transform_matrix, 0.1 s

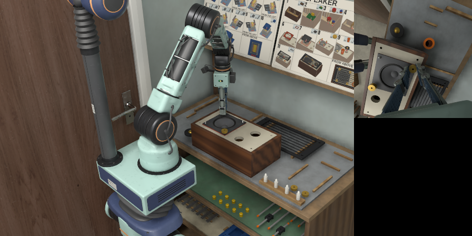R 505 161 151, 0 0 -100, 83 56 0, 22. Base. Camera -675 -999 1090, 54 67 -51, 75 -65 -7
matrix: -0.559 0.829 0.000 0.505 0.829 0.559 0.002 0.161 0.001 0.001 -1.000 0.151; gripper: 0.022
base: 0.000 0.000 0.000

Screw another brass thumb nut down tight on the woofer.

matrix: -0.122 0.993 0.001 0.505 0.993 0.122 0.001 0.161 0.001 0.001 -1.000 0.152; gripper: 0.018
